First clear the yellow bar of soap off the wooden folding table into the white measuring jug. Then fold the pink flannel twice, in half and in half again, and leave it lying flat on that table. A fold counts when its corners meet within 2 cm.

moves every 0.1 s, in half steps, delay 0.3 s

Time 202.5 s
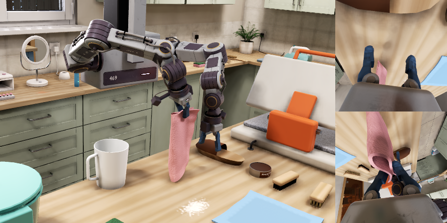C519 R522614576524590537436486576005e450549570 L549652599500600500564500424072e553572649

hold
hold
hold
hold
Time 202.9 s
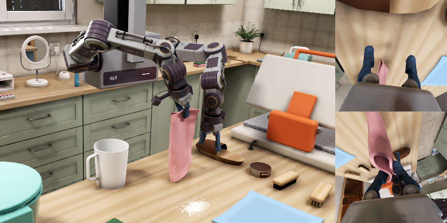C519 R522614576524590537436486576005e450549570 L549652599500600500564500424072e553572649

hold
hold
hold
hold
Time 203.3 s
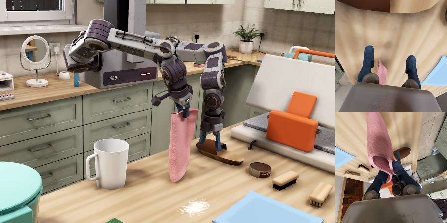C519 R522614576524590537436486576005e450549569 L549652599500600500564500424072e553572649

hold
hold
hold
hold
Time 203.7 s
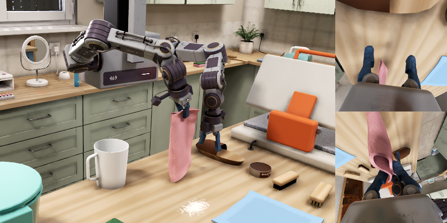C519 R522614576524590537436486576005e450549569 L549652599500600500564500424072e553572649

hold
R498500501 L498500501499500502500
R491500511 L485508511496500507500
R482498522 L467518523491500513500
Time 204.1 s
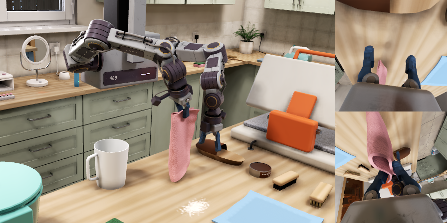C519 R522614576524590537436486576005e450549569 L549652599500600500564500424072e553572649

R476498530 L453526531486500517500
R473498533 L448530535484500517500
R471500534 L446528535483500520500
R471500534 L446528535483500520500
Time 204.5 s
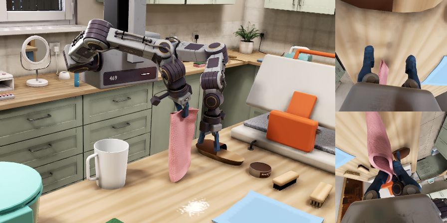C519 R521614578524590537436486576005e449549569 L547653600497600498564500424072e555573651

R471500534e473500487 L446528535483500520500
R471498536e476502489 L446530535483500520500
R471500534 L446528535483500520500
R471498534 L448526535485500519500
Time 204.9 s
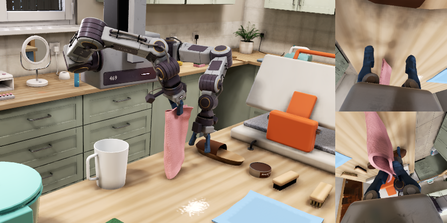C519 R515614584524590537436486576005e443548567 L538659606486598488564500423072e562578661

R471498534 L462518526490500514500
R471498534
R471500534 L493504504
R471500534
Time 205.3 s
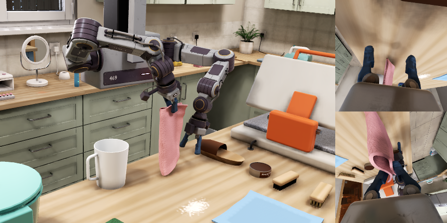C519 R511614589524590537436486576005e439548565 L529663612476595479564499423072e565583669

R473500533
R475500528501500502500
R488506514503500503500
R500512500504500505500
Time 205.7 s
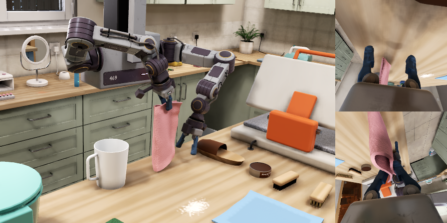C519 R506614594524590537436486576005e436547565 L527664613474594478564500423072e566584670

R512518486506500505500
R520520477506500506500 L500500500
R523522472508500506500
R525524472508500506500
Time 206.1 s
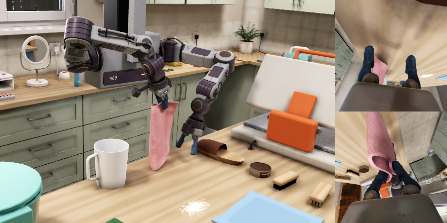C519 R504615597523590538436484576005e435547564 L527664613474594478564500423072e566584670

R526524469508500506500
R526524469506500506500
R526524469506500506500
R524526470506502505500
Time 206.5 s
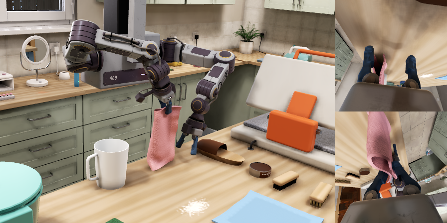C519 R508619593519589542437478575005e440550564 L527664613474594478564500423072e566584670

R524526470506502505500
R524526470506502505500
R527526471506500505500
R526526469506500505500
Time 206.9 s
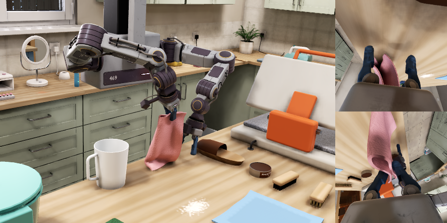C519 R511622589516588545438474574005e445552565 L527664613474594478564500423072e566584670

R526528469506500505500
R525526472506500505500
R517518480
R509510489502500501500
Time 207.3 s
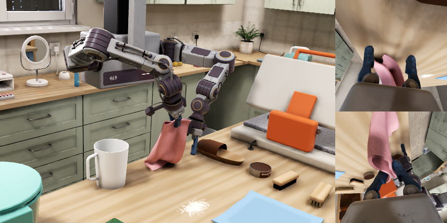C519 R515626584514586548439470573005e451556567 L527664613474594478564500423072e566584670

hold
hold
hold
hold
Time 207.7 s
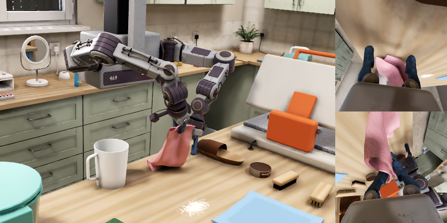C519 R519630580513585550439466572005e456559568 L527664613474594478564500423072e566584670

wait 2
L493498498502484501496
L486496496504468501493e496512495
L480496496506456500500
L480496496506452500494
L480496496506450500500
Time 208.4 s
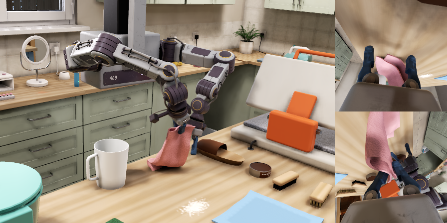C519 R519630580513585550439466572005e456559568 L527664613475594477569501428067e566584669

L480496496508448500496
L477494494508448500500
L477494494508450500496
L479494494508450498500
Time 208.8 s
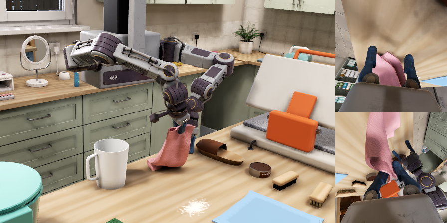C519 R519630580513585550439466572005e456559568 L524663612481595475584503446060e565585668

L480496496508450498496
L477498494508450500500e478508463
L475498493506450500497e473510460
L474500489506448500500e470512457
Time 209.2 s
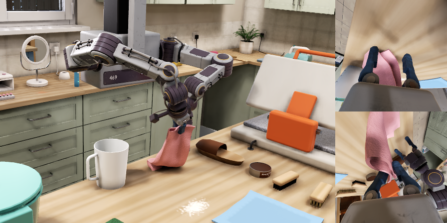C519 R519630580513585550439466572005e456559568 L520662611490596475597504476050e562585662

L471500486508448498500e466506450
L469502482508448500500e457490442
L467504481508450500495e452482439
L466506479508450500500e448478440
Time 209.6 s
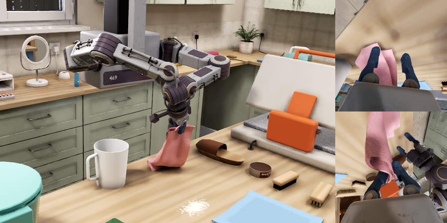C519 R519630580512585550439466572005e456559568 L516662610496597477600504501047e559587657

L465506481508450500497e445482444
L464506479508450498500e441478445
R500500500 L464506479508448498500e438482448
L464506479506448498500e437478452
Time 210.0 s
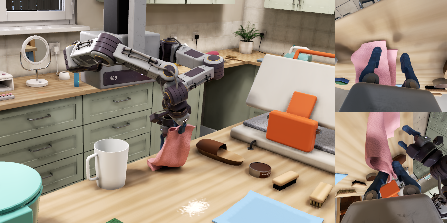C519 R519630580512585550439466572005e456559568 L511663607502598481596504529041e552585648

L464504479506452500500e439486458
L475504487504466501500
L485500492502480501497
hold
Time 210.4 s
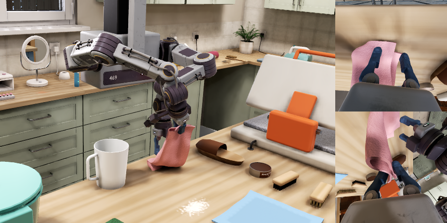C519 R519630580512585550439466572005e456559568 L505664603508599487582501558040e540581637

L500500500500498500500
hold
hold
hold
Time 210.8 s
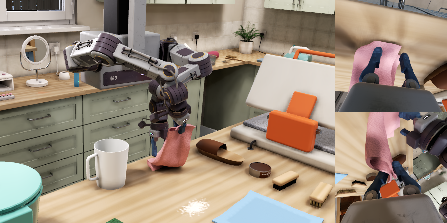C519 R519630580513585550439466572005e456559568 L503664602509599489576500565038e537581636

hold
L499518496
L500534494
L500546494
L501542496
L500530500
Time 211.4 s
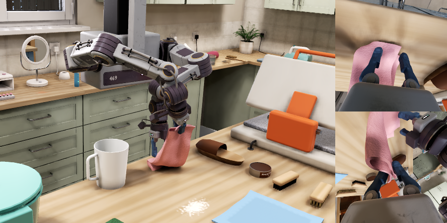C519 R519630580513585550439466572005e456559568 L503665602509599489576500564037e537581636

hold
hold
L500506500
hold
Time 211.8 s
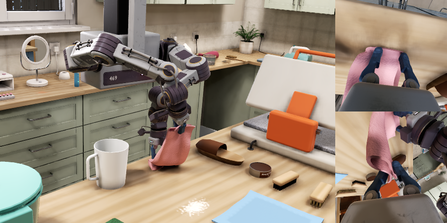C519 R519630580513585550439466572005e456559568 L503671601509599489576500564037e535585635

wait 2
R500500500501500502500
hold
L500506500500500500493
hold
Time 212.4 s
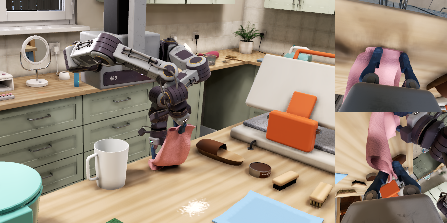C519 R519630580513585550439466572005e456559568 L503671601509599489577500564037e535585635

L499504502500500500490
L499504502502500499490
L501504502502500499490
L501504502502500499490
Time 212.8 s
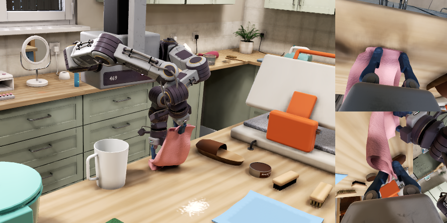C519 R519630580512585551440466572005e456559569 L503671601509599489577501564030e535585635

L501504502500500500490
L499502502500500500493
L501500502500500500495
hold
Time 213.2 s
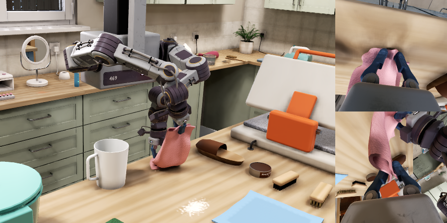C519 R519630580512585551440466572005e456559569 L503671601509599490577500564015e535585635

L501498502
hold
L500496500
R501502498499500498500 L501492498
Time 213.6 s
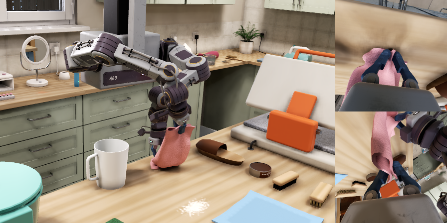C519 R519630580512585551440466572005e456559569 L503671601509599489576500564004e535585635

R505506494496500495500 L503484495
R508510491494500494500 L508482491
R508512491491500492500 L513484488
R509514489489500493500 L518492484
R507514489489500493500 L521498481
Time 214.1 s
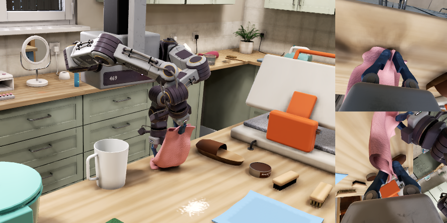C519 R519630579513586550439467572005e456560569 L503670601509599490577500564004e535584635

R509514489489500493500 L523500480
R509512489491500492500 L525502480
R508510491492500494500 L520502483
hold
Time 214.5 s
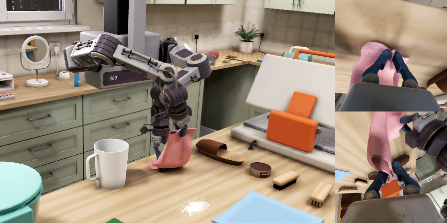C519 R520632578517588545438474574005e456560568 L506668599509599490577500564004e536583635

hold
R500500500499500498500
R500500500
hold
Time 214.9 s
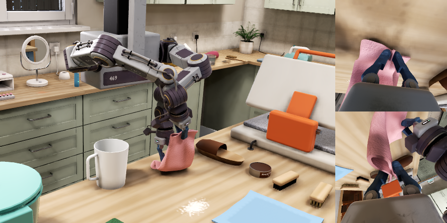C519 R522634576519589542437478575005e455560568 L509669596509599490577500564004e536583635

hold
R506510494498500499500
R511518488
R516526483497500497500 L501500498
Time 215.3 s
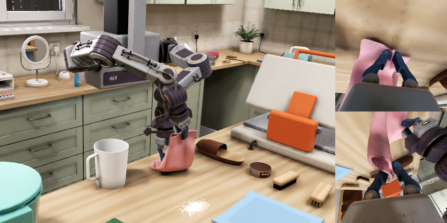C519 R522634576520589542437479575005e455560568 L509669596509599490577500564004e536583635

R517528480497500497500
R517528480495500497500
R518528482495500497500 L502500499
R519528482 L502500499
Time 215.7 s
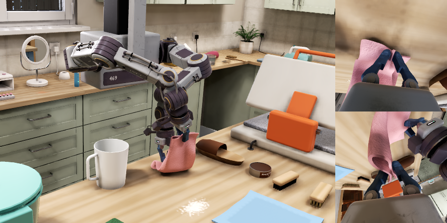C519 R523636575520589541437480575005e457562568 L509669596509599490577500564004e536583635

R518528482497500497500
R518528482496500495500 L501500498
R517528480 L501502498
R519528480494502495500 L502502499
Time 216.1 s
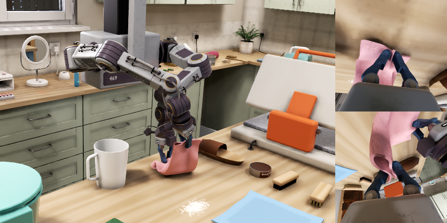C519 R526641572521589539436482575005e461567570 L509669596509599490577500564004e536583635

R517526480 L502502499
R513520488 L502500499
hold
R503504497
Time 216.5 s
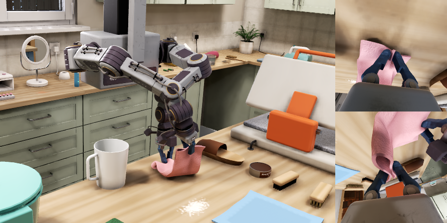C519 R529645569523590538436484575005e463570571 L509669596509599490577500564004e536583635

hold
hold
hold
hold
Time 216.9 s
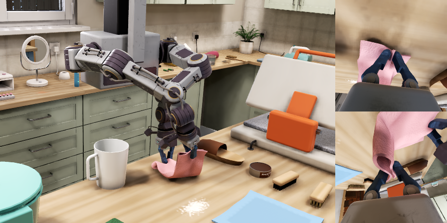C519 R530648567524590537437486576005e465573572 L510669595509599490577500564004e536583635

hold
L505500496501500498500
L510500493
L514500490503500495500
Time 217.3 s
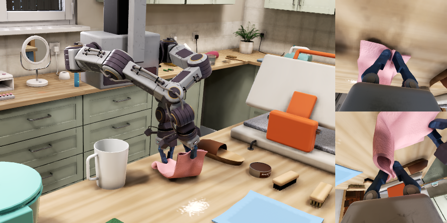C519 R530648567524590537437486576005e465573572 L510669595509599490577500564004e536583635

L514500490
L512500492
L510502493501500498500
L505506496
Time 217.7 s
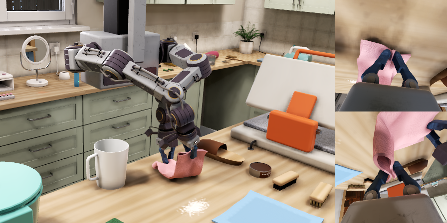C519 R530648567524590537437486576005e465573572 L511669595510599490576499564004e536582635

L502510499501500498510
L504508505503500497500
L507504508506500494519
L509500508508500491500
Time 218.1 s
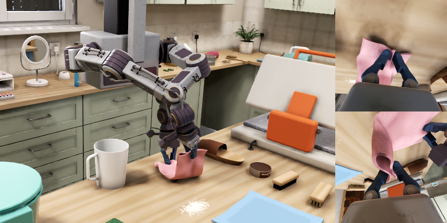C519 R530648567524590537437486576005e465573572 L513669593511599491577497564004e535582635

L509498508508500491517
L509498508506500492500
L511498509506500492512
L511498509
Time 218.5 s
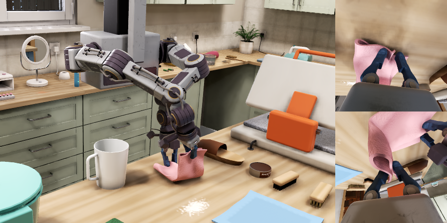C519 R530648567524590537437486576005e465573572 L513670594514599494576493564022e533583634

L511498509505500494514
L511498509
L511498509501500498513
L509498510
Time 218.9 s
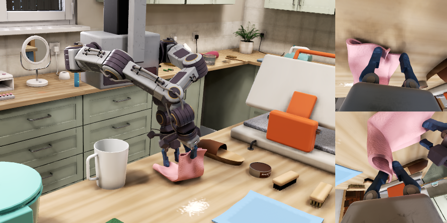C519 R530648567524590537437486576005e465573572 L515670596518598497576488564042e532582633

L509498508
hold
L505500503
L502500501
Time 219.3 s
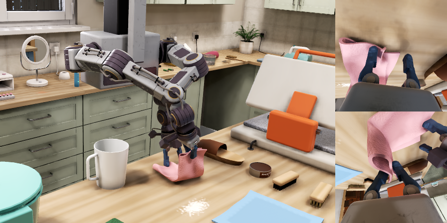C519 R530648567524590537437486576005e465573572 L517669597520598498576486564058e533582634

hold
hold
L503474503500502500500e512488507
R500498500e500500500 L508450506496506501504e525464513
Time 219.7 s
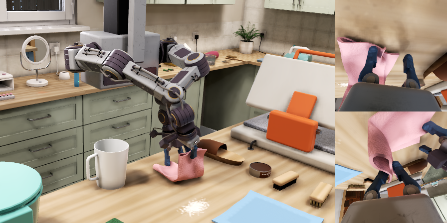C519 R530648567524590537437486576005e465573572 L518669598520598498576486564058e534582634

R499488502499500498500e494494494 L517438509490514503500
R495474504497500497500 L524442511482524503507
R490454507495500497500 L527452515476532505500
R486438508494498495500 L527456515473538506504
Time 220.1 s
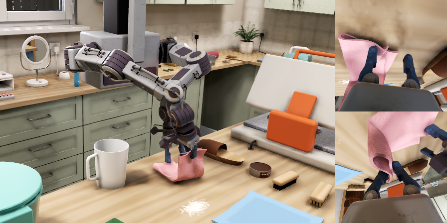C519 R530647567524590536437486576005e464573572 L519663599519598495578488562061e537577636

R483428512494498495500 L529460514471540507500
R479424515494498495500 L527462515469542507503
R478424517494500495500 L524464511469540507500
R477426520 L521466508469540507500
